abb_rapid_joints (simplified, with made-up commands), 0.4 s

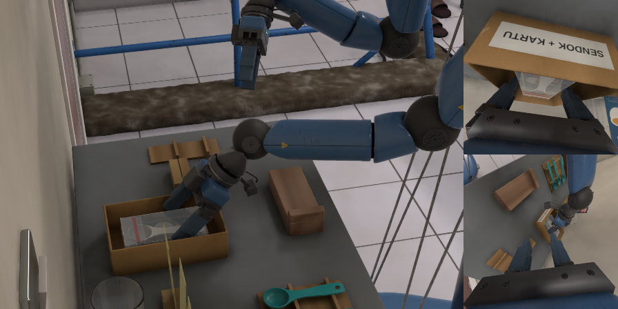R joints 23 -3 122 51 -104 26, 453 -188 215, 37 67 -65, 32 57 76, 38. L joints -24 19 67 -19 -47 28, 661 16 55, 68 -4 -74, 6 100 0, 87. Torso joints 831. Base. Camera 875 1126 1025, -23 -78 -59, -96 29 -1
T_ROB_R: MoveAbsJ [22.6,-3.0,121.5,51.1,-103.6,26.2], v10, fine, tool0;
T_ROB_R: g_MoveTo 38.3;
T_ROB_L: MoveAbsJ [-23.8,19.5,67.1,-18.7,-47.3,28.2], v10, fine, tool0;
T_ROB_L: g_MoveTo 86.7;
Set_torso [831.0];
Set_base [0.0,0.0,0.0];

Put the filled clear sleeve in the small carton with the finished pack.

T_ROB_R: MoveAbsJ [22.6,-3.0,121.6,51.1,-103.7,26.2], v10, fine, tool0;
T_ROB_L: MoveAbsJ [-24.5,16.0,81.7,-16.6,-58.1,24.7], v150, fine, tool0;
Set_base [0.2,0.2,0.0];
